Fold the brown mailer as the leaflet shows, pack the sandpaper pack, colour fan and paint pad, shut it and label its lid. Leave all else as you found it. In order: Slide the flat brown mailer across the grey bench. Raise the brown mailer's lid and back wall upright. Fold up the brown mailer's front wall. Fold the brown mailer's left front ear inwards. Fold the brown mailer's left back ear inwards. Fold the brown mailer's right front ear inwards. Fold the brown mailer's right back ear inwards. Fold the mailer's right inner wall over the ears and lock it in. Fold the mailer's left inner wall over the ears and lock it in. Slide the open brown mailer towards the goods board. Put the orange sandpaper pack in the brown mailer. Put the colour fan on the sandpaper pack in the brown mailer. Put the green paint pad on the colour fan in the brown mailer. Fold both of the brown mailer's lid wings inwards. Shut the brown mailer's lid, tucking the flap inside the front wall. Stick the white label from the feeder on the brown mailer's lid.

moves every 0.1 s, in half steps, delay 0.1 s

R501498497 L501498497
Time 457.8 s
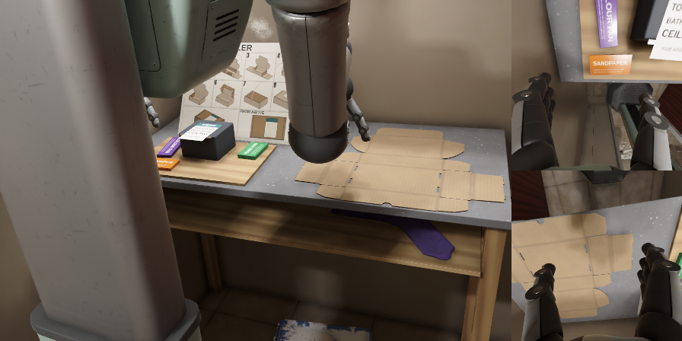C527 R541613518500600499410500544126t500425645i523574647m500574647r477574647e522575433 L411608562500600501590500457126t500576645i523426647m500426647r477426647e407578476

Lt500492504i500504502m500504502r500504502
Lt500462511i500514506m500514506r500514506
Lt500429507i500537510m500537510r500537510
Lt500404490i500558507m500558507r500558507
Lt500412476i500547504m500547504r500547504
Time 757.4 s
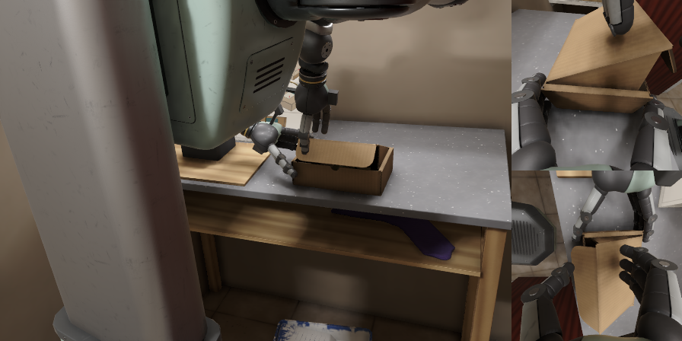C527 R526615520495597522539482590069t500456645i523542646m500543646r477543647e575522450 L524635535580547463458500409126t500580643i523421644m500420643r477422644e419546523

Lt500502498i500499499m500504501r500511501
Lt500500501i500501501m500502501r500500501
Lt500489505i500504502m500504502r500503502
Lt500475509i500513505m500508504r500507504
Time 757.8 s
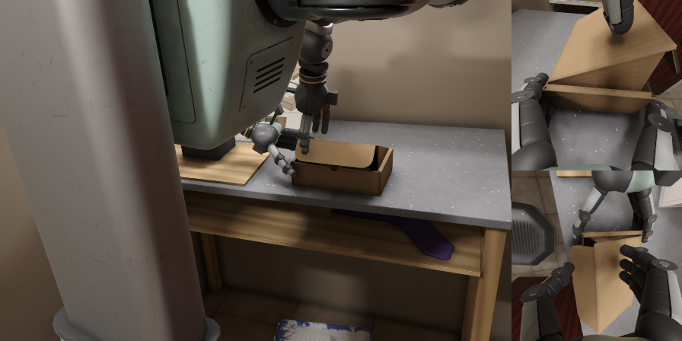C527 R526615520495597522539482590069t500456645i523542646m500543646r477543647e575522450 L524635535580547463458500409126t500580642i523423645m500425645r477426646e419546523

Lt500474508m500510504r500511504
Lt500470508i500517505m500517505r500517504
Lt500472508i500517505m500518505
hold
Li500514504m500516505
R501500497
R503508501
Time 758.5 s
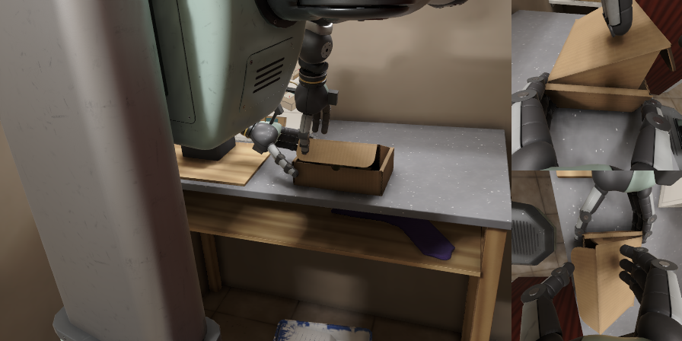C527 R526615520495597522539482590069t500456645i523542646m500543646r477543647e575522450 L524635535580547463458501409126t500577644i523427646m500426646r477427646e419546523

R507516503
R507514508
R506508510502500499500
R507502512503500498500
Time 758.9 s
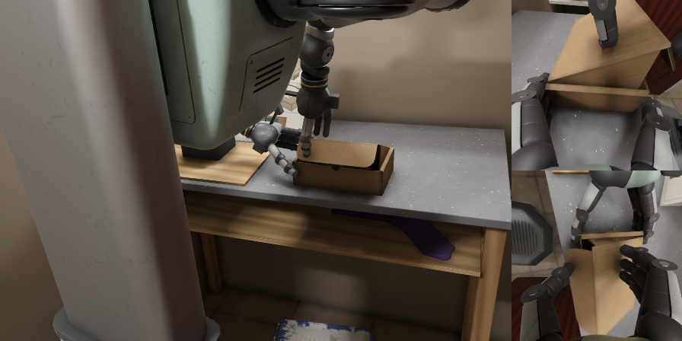C527 R527618521495597522538482590070t500456645i523542646m500543646r477543647e574524450 L524635535580547463458501409126t500577644i523428646m500426646r477427646e419546523

R509498511503500498500
R509494511504500500500
R508494514504500500500
R508494514503500498500
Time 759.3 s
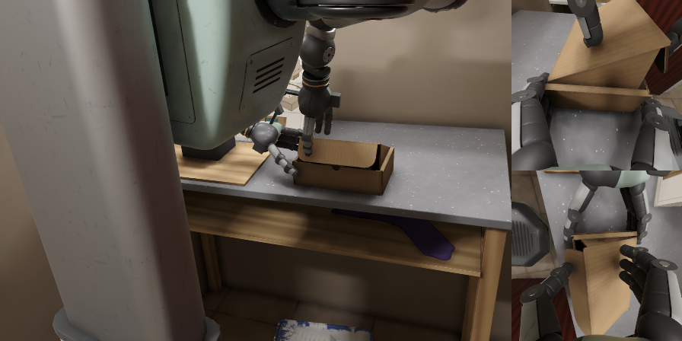C527 R529618524496597524538479590072t500454645i523542646m500543646r477543647e574524451 L524635535580547463458501409126t500576644i523427646m500425646r477427646e419546523

R507494512503500498500t500503500
R507496512
R507498512
R505498509502500499500t500504501
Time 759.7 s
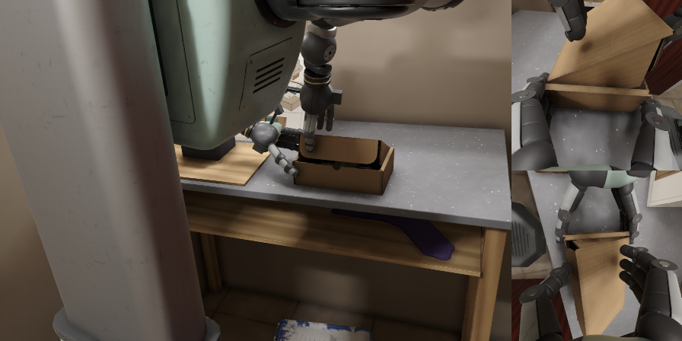C527 R530617527496597525538478590072t500453645i523542646m500543646r477543647e573524451 L524635535580547463458501409126t500576644i523427646m500425645r477427646e419546523

Rt500505501
hold
Rt500506500
Rt500506500
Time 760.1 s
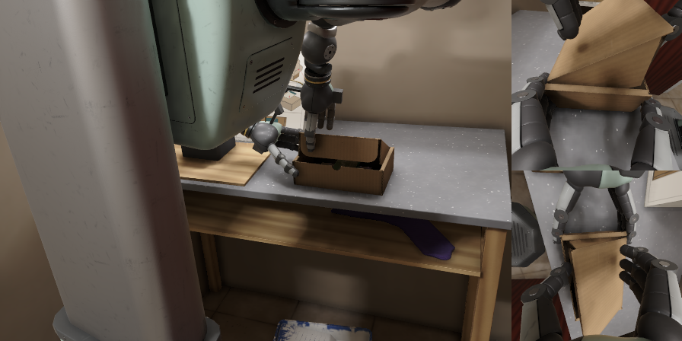C527 R531617528497597526538477590072t500453645i523542646m500543646r477543647e572523452 L524635535580547463458501409126t500576644i523427646m500425645r477427646e419546523

Rt500506500 Li500513504r500518505
R501506497t500506500
R499512494501500497500t500506500
R499516494498500497500t500506500
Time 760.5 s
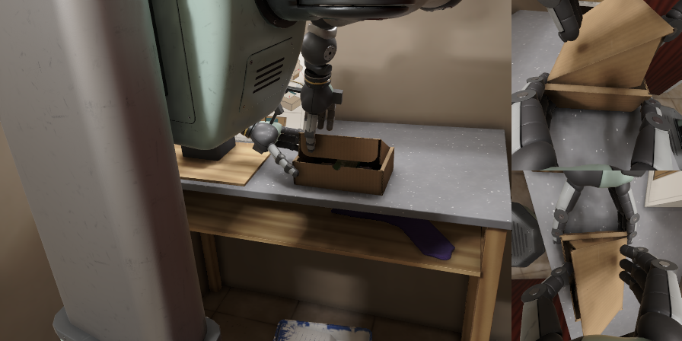C527 R531618528497597526538477590070t500455645i523542646m500543646r477543647e572524452 L524635535580547463458501409126t500576644i523427646m500425645r477426646e419546523

R497516495497500495500
R497514495495500496500e478502511
R498514497495502496500e477500512
R500512496495502499500t500502499
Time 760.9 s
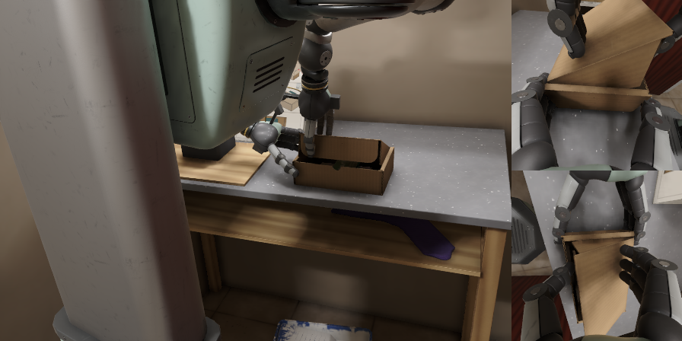C527 R530621527500597522537479590068t500458645i523542646m500543646r477543647e569525453 L524635535580547463458501409126t500576644i523427646m500425645r477426646e419546523

R500512496495500499500
R498508492495500499500t500501499
R496504486t500501500r500499500
R493502481497502499500t500501500
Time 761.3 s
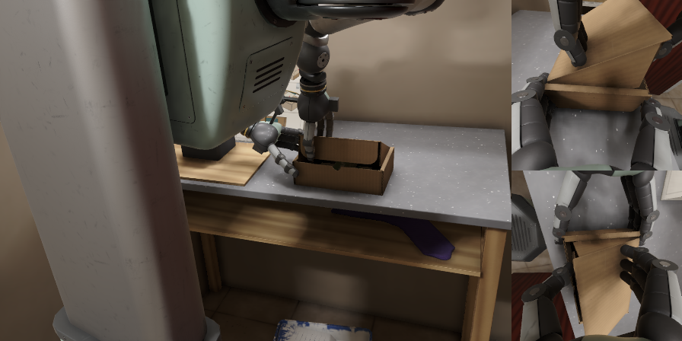C527 R530623527501598519538482591069t500457645i523544646m500544646r477545646e565525455 L524635535580547463458501409126t500576644i523427646m500425645r477426646e419546523

R493504476496502500500t500501500m500498500
R490504476496502500500t500501500m500497500r500496500
R493506476497502499500t500500501m500496500r500495500
R493512481497502499500i500496500r500493500
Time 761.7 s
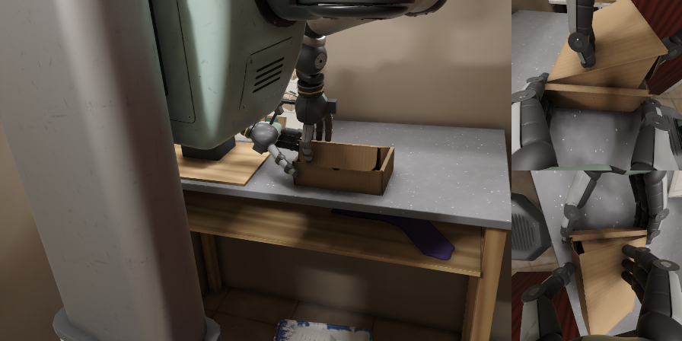C527 R528623523502598517539483591071t500457645i523545646m500546646r477547646e566526454 L524635535580547463458501409126t500576644i523427646m500425645r477426646e419546523

R495514487497502499500m500496500
R497514490497500499500m500496501r500493501
R498514492497500499500t500499500
Ri500501500r500494500
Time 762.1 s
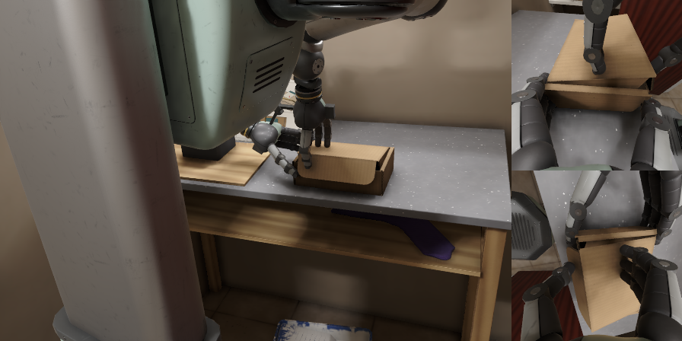C527 R528626522504599516539484590069t500457645i523542646m500543647r477544647e565527454 L524635535580547463458501409126t500576644i523427646m500425645r477426646e419546523

Ri500501500m500497500r500494500
R499502494
hold
Rr500495500
R496496489
R493486481500496504500m500499500
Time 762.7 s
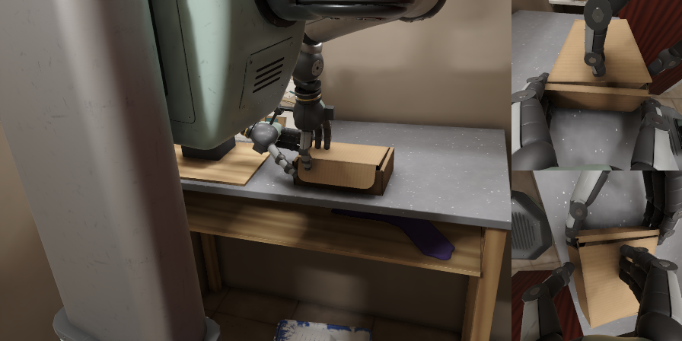C527 R528627521504599516540484590069t500456645i523543646m500542647r477543647e565528455 L524635535580547463458501409126t500576644i523427646m500425645r477426646e419546523

R492474479503496505500
R494466478504498507500m500502500 Li500512504r500519505
R494462482505498509500r500500499e531480486
R499460491505498509500r500503500
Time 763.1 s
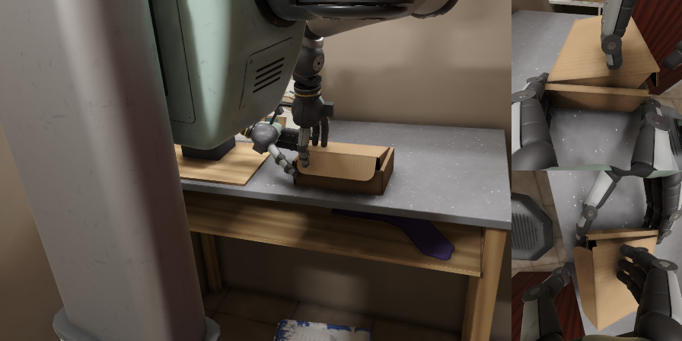C527 R526622518500598518538483591068t500456645i523543646m500541647r477539647e570526452 L524635535580547463458501409126t500576644i523427646m500425645r477426646e419546523

R504468502504498507500r500504500
R507484512503498505500r500504500
R508500516
R508510514501500502500
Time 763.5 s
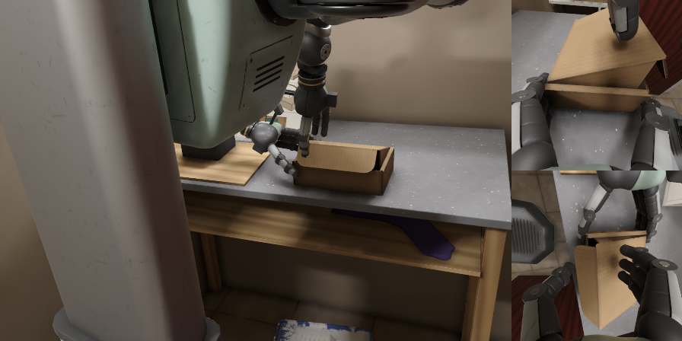C527 R526616519495598521538482591069t500456645i523543646m500542647r477542647e575523450 L524635535580547463458501409126t500576644i523427646m500425645r477427646e420546523

R506512510503500501500
R507506512
R508500514503500498500
R508496514505500497500
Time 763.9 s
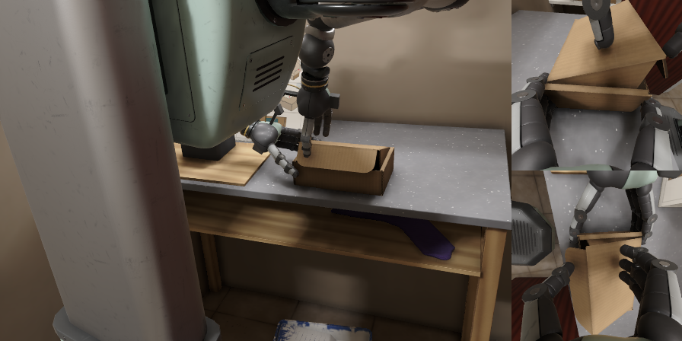C527 R528618522495597522538481591069t500456645i523543646m500542647r477543646e574524450 L524635535580547463458501409126t500576644i523427646m500425645r477427646e419546523

R508494514
R509494515504500500500
R509496515504500500500t500502499
R510496517t500504499
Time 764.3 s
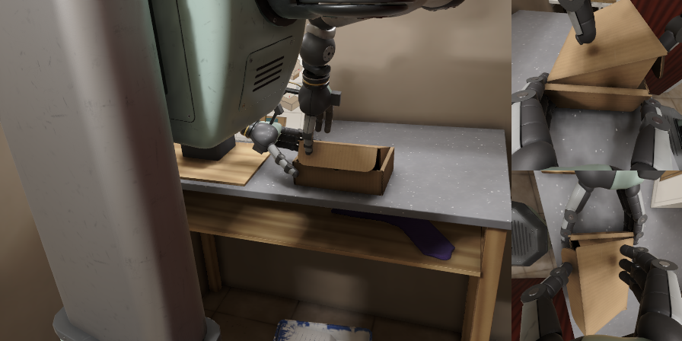C527 R529617525496597525537479590072t500453645i523543646m500542647r477543646e573524451 L524635535580547463458501409126t500576644i523427646m500425645r477426646e420546523

R507498512
Rt500507500 Li500512504m500517505r500520505
R503498501t500508500
R503498501t500509500
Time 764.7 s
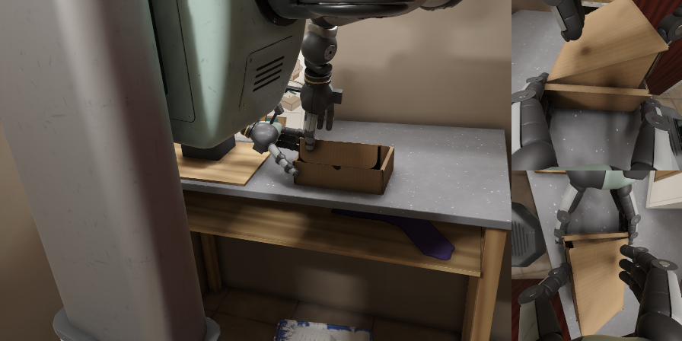C527 R530617528496597525537478590074t500451644i523543646m500542647r477543646e572523451 L524635535580547463458500409126t500576644i523426645m500425645r477426646e420546523

Rt500509500
Rt500510500
hold
Rt500510500
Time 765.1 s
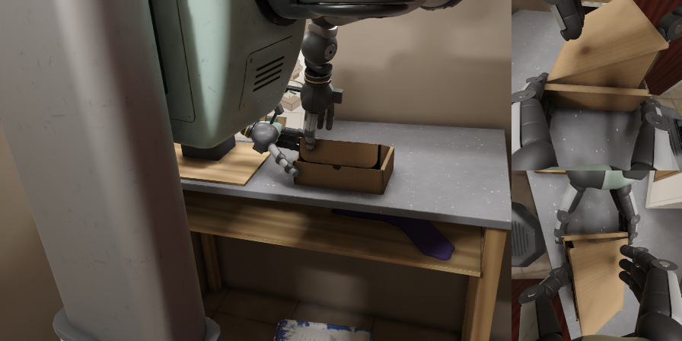C527 R530617528496597525537478590072t500453644i523543646m500542647r477543646e572523451 L524635535580547463458500409126t500576645i523426645m500425645r477426646e420546523

hold
hold
Rt500509500
hold
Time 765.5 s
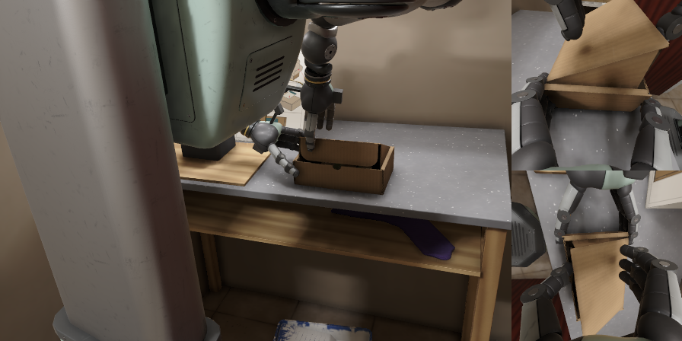C527 R530617528496597525537478590070t500455645i523543646m500542647r477543646e572523451 L524635535580547463458500409126t500576645i523426645m500425645r477426646e420546523

hold
hold
Rt500507500 Lr500521505
hold
